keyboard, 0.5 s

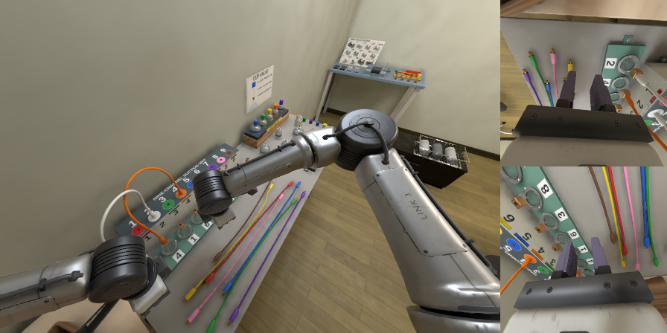R -90 465 239, -5 98 20, 60 19 -78, 27. L -220 484 58, -4 100 -6, -73 1 68, 27. Base. Camera 611, 0 73 69, 100 0 0

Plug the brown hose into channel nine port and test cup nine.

R> d66 f27 w87 i10 q7 l12 L> d43 f21 w38 k11 q1 j10
